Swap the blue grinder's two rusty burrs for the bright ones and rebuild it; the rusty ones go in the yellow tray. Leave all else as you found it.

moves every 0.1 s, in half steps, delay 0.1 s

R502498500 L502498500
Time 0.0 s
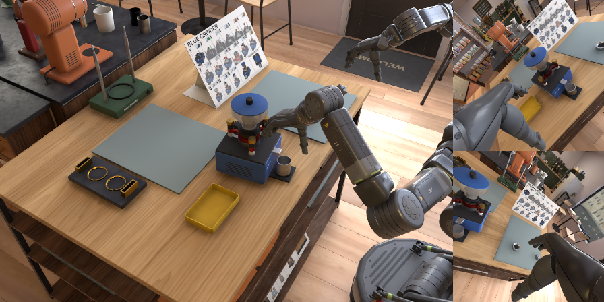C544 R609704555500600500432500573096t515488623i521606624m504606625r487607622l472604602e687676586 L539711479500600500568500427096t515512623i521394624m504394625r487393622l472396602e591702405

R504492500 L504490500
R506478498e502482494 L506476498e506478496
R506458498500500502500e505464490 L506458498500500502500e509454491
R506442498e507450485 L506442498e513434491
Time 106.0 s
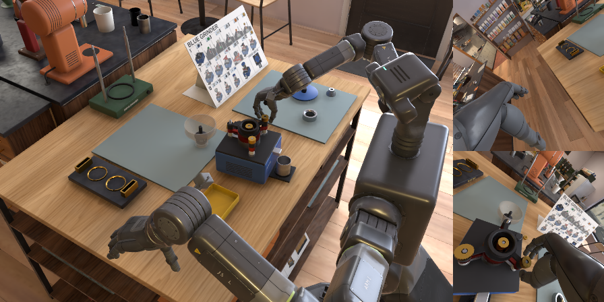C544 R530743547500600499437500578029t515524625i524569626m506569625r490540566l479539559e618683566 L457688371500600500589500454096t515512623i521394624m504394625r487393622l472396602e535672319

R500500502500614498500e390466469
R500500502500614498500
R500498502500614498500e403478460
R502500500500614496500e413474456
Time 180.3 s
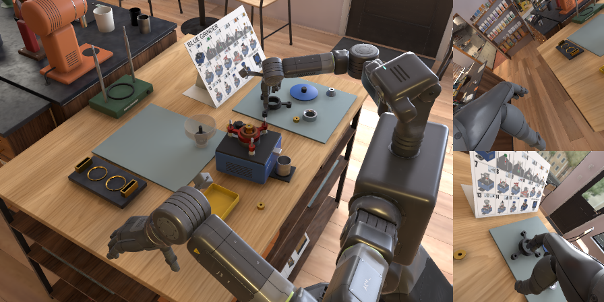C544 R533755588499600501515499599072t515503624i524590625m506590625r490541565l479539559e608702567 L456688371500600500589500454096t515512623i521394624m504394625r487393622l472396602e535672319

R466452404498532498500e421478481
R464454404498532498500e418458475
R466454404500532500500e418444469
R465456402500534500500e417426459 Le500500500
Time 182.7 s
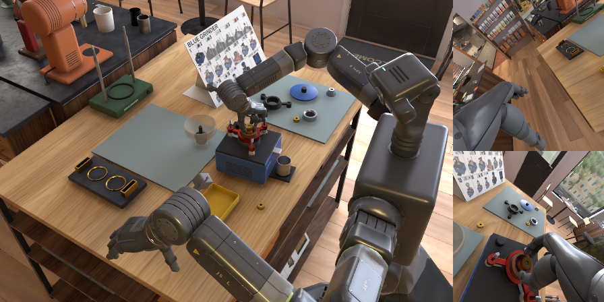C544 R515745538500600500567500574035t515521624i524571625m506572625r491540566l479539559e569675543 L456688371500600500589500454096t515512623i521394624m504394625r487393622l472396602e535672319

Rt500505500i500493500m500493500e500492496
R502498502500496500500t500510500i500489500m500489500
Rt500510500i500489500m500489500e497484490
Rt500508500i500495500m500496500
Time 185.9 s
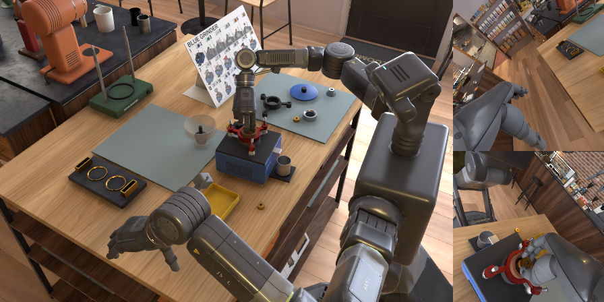C544 R516745538499600499517500401015t515531624i524561625m506562625r490543556l478541551e584698559 L456688371500600500589500454096t515512623i521394624m504394625r487393622l472396602e535672319

R500498500502384498500e408484440
R500498500504384498500e420460437
R502498500504382500500e434438440
R502498500504390500500e450430445 Le500500500
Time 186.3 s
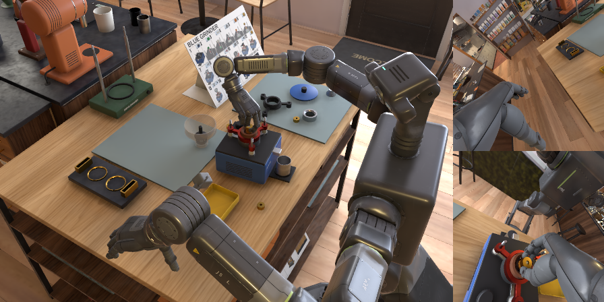C544 R516745538499600499575500434015t516531624i524561625m506562625r490543556l478541551e571695551 L456688371500600500589500454096t515512623i521394624m504394625r487393622l472396602e535672319

R502498500502428498500
R502496500502468498500
hold
hold
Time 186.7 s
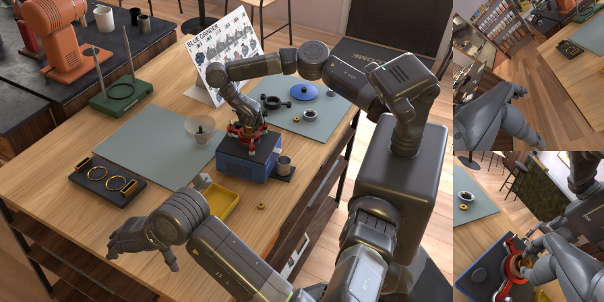C544 R515745538500600499596500470015t516531624i524561625m506562625r490543556l478541551e565686544 L456688371500600500589500454096t515512623i521394624m504394625r487393622l472396602e535672319

hold
Rt499509498i499496499m500495499
R502498500502510500500t499500500i500499500m500499500
R502498500502548500500t500499500i500501500m500501500e513500511
R502498502502590500500t500499500i500502500m500502500
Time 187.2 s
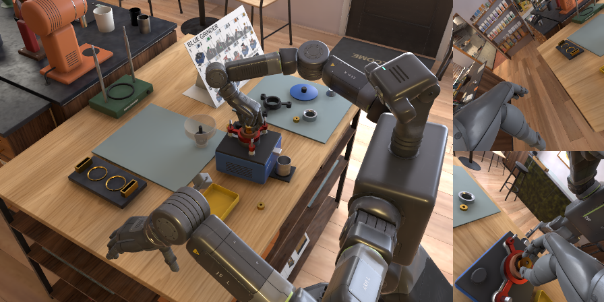C544 R515745537500600499595499469017t516530624i524561625m506563625r490543556l478541551e565686544 L456688371500600500589500454096t515512623i521394624m504394625r487393622l472396602e535672319

R502498502502614500500t500499500i500502500m500503500e551500545
R504498504502620500500t500498500i500502500m500503500
R504498504502620500500t500496499i500503499m500503499e584492557
R504498502500622500500
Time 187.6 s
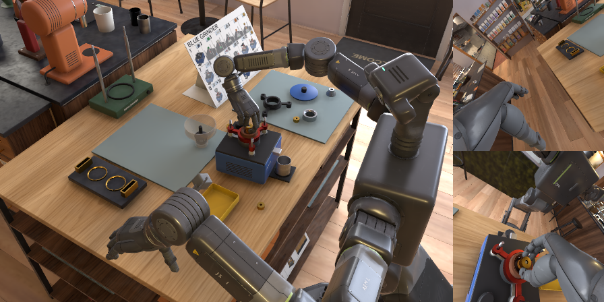C544 R515745537500600500554500416022t515527625i525564625m506566625r490543556l478541551e573687551 L456688371500600500589500454096t515512623i521394624m504394625r487393622l472396602e535672319

R504496502500622500500t500498500i499503500m500502500r500499502l500500502
R504496502500622502500r500498506l500499503
R504498502500620502500r500499505l501498506
R504498502500620502500i500501500r500499503l500499503
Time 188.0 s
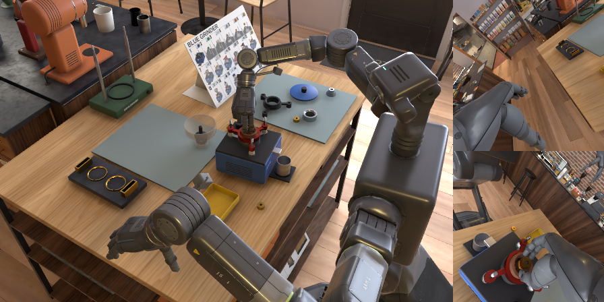C544 R515745538501600501465501406029t515524624i524568625m506568625r490541560l478541553e599685563 L456688371500600500589500454096t515512623i521394624m504394625r487393622l472396602e535672319

R502498500500608502500r500500502e579462509
R502498500500594502500r500500502l500500502
R502498500500584502500r500500502e527434484
R502498500500576502500r500500502
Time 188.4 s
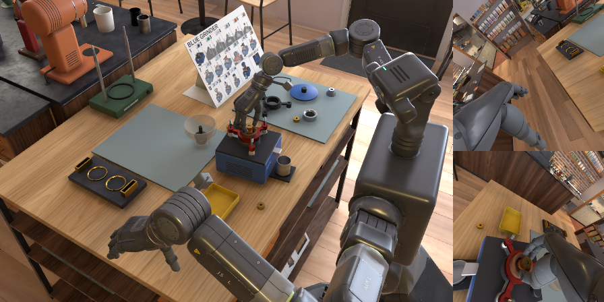C544 R516745538501600500416501446029t515524624i524569625m506568625r490541563l478540556e609679564 L456688371500600500589500454096t515512623i521394624m504394625r487393622l472396602e535672319

R502496500500568502500r500500502l500500502
R502498500500564500500e490446475
R500500500500564498500r500499501l501500501e489474487
R500502502500570498500r500499501e486504499
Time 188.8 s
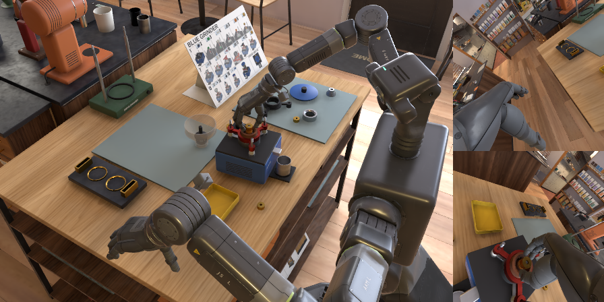C544 R516744537500600500400500490029t515524624i524569625m506568625r490541565l478540559e610666559 L456688371500600500589500454096t515512623i521394624m504394625r487393622l472396602e535672319

R500500502500574500500e480522507
R498498504502580502500e471532510
R498496504502594502500e448534503
R500500502500610500500l500499501
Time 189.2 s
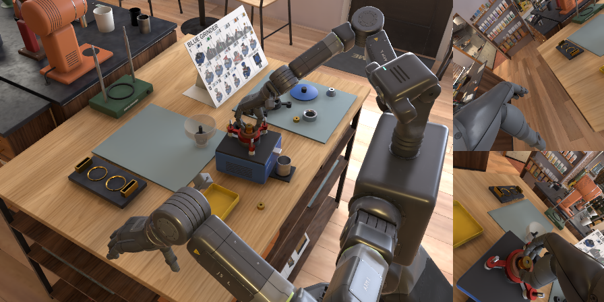C544 R516745538500600500411500546029t515524624i524569625m506568625r490540566l479540559e603671560 L456688371500600500589500454096t515512623i521394624m504394625r487393622l472396602e535672319

R500498500500620500500
R500498500500622500500e394484449
R500500500500620500500
R502500500500622498500e404500444
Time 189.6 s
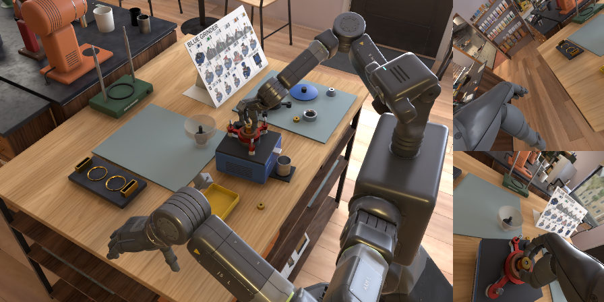C544 R516744538500600500461500592029t515524624i524569625m506568625r490540566l479539560e589670555 L456688371500600500589500454096t515512623i521394624m504394625r487393622l472396602e535672319

R502500500500622498500e412498440
R502500500500622498500
R502500500500622498500
R502498500500612498500e454528471
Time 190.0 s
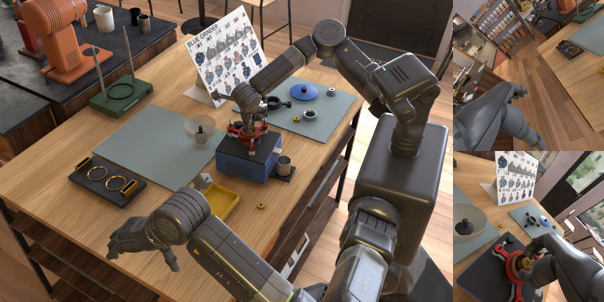C544 R516745538500600500551500586029t515524624i524569625m506568625r490540566l479539560e570672543 L456688371500600500589500454096t515512623i521394624m504394625r487393622l472396602e535672319

R502498502500570500500
hold
hold
hold
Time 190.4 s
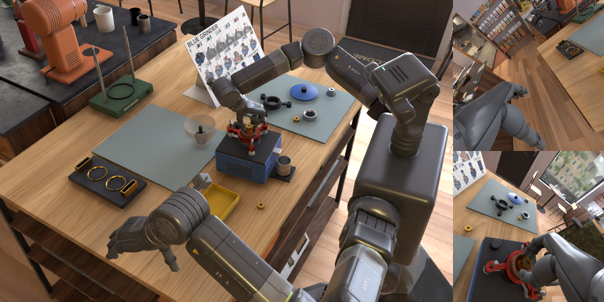C544 R515744538500600500581500558029t515524624i524569625m506568625r490540566l479539560e566674541 L456688371500600500589500454096t515512623i521394624m504394625r487393622l472396602e535672319

hold
Rt500506500i500495500m500495500
R502500502500498500500t500511500i500490500m500490500
Rt500504499i499499500m500499500l500500499
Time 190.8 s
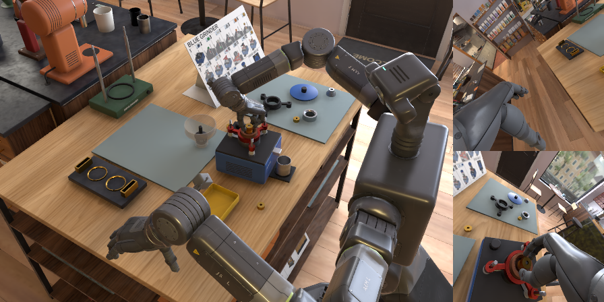C544 R515744537500600500581500559020t515529625i524564625m506563625r490540566l479539560e566674541 L456688371500600500589500454096t515512623i521394624m504394625r487393622l472396602e535672319

R502498502500490500500t501508498i499498499m500499499r500501498l500501498
R502498502498452500500t501515495i499496498m500496497r500500497l501500497
R504498502498410500500t501513496i500496498m500496498r500500497l501501497e535470518
R504498502500386500500t501513496i499495499m500495498r500500497
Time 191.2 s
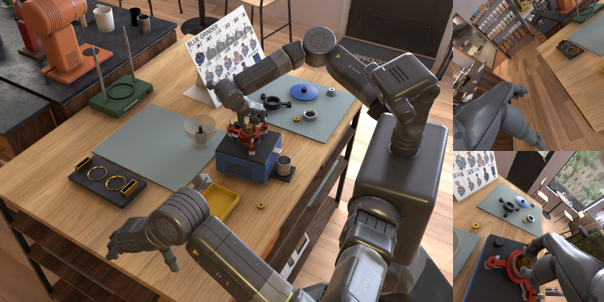C544 R515745537500600499560500580017t516531624i523563624m506563624r490540563l479539557e570672542 L456688371500600500589500454096t515512623i521394624m504394625r487393622l472396602e535672319

R504498502500382500500t500513496i499495499r500500497l500500498
R504498504500380500500t500515496i499494499m500494499r500500497l500500498e573484545
R504498504500378502500m500494498r500500497l500500498
R502498504500378502500r500500497l500501498e596502554
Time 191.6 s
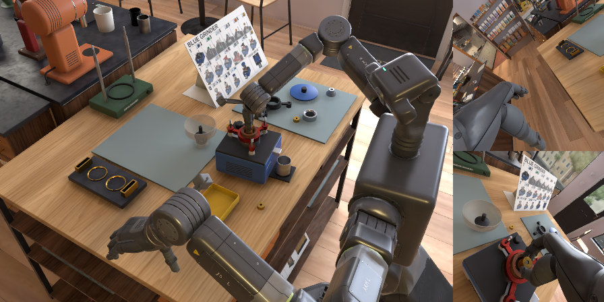C544 R515745537501600500493500600017t516530624i523563625m506563624r490540560l479540555e579668548 L456688371500600500589500454096t515512623i521394624m504394625r487393622l472396602e535672319

R502498502498378500500l500501498e604526559
R502498502500380500500m500495498r500501498l500501498
R502498504500380502500
R502498504500392502500
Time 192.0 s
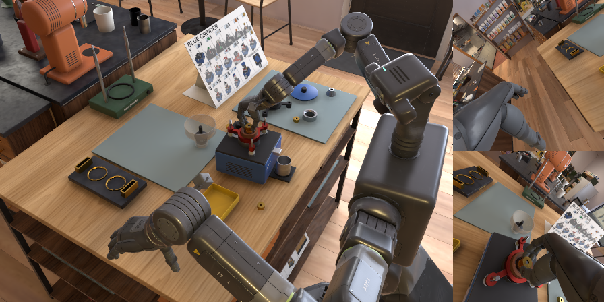C544 R516744537501600500422501563017t516531624i523563625m506563624r491541557l478541552e598672559 L456688371500600500589500454096t515512623i521394624m504394625r487393622l472396602e535672319

R500498504498406502500r499501499l500501499
R500498502498412500500
R500498502498416502500
R498498502498420502500r500502499e513546513
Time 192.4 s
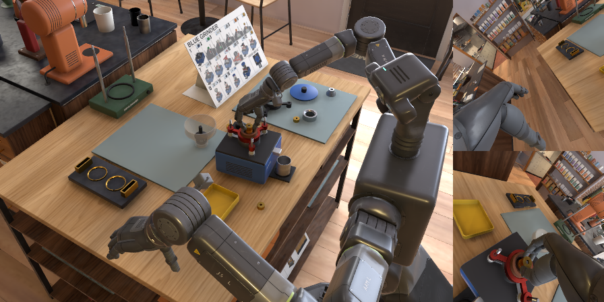C544 R516744537501600501400501502017t516531624i523563625m506563625r490542556l478542551e611679564 L456688371500600500589500454096t515512623i521394624m504394625r487393622l472396602e535672319

R498498502498422502500e501562514
R498498502500416500500e483576513
R498498502500410500500e466576506 Le500502500
R500498502498402500500
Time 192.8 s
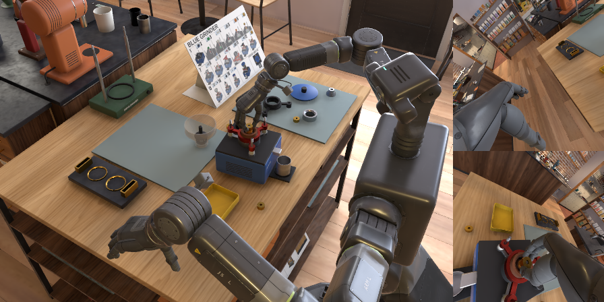C544 R516744538500600501414501450017t516531624i523563625m506563625r490543556l478542551e612689567 L457688371500600500589500454096t515512623i521394624m504394625r487393622l472396602e535672319

R500498502498390500500
R500498500500382500500
R500498500500380500500t499514495
R500500498500378498500e383500454
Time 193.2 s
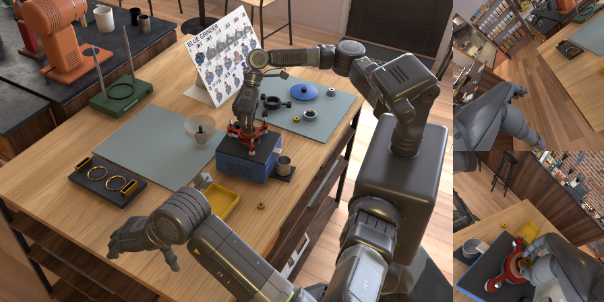C544 R516744538499600500480500402017t516531624i523563625m506563625r490543556l478542551e593699563 L456688371500600500589500454096t515512623i521394624m504394625r487393622l472396602e535672319

R500498498500378498500
R500498498502378498500e392486439
R502500498502378498500e406476438
R502498498502382498500e424448439
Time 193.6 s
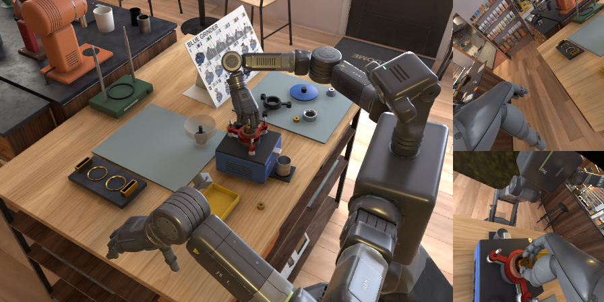C544 R515744538499600500550500413017t516531624i523563625m506563624r490543556l478542551e578698555 L456688372500600500589500454096t515512623i521394624m504394625r487393622l472396602e535672319

R502498498502388498500e442432442
R504498500502404498500e457434453
R504496500502440498500
hold
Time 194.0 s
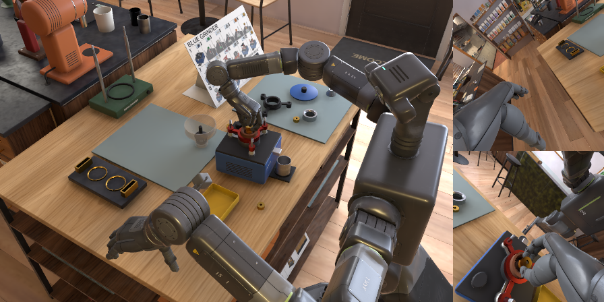C544 R515744538500600499594500466017t516531624i523563625m506563624r490543556l478542551e566687545 L456688371500600500589500454096t515512623i521394624m504394625r487393622l472396602e535672319

hold
hold
Rt499513496m500495498
R504498500502508500500t499506498i500498499m500498499
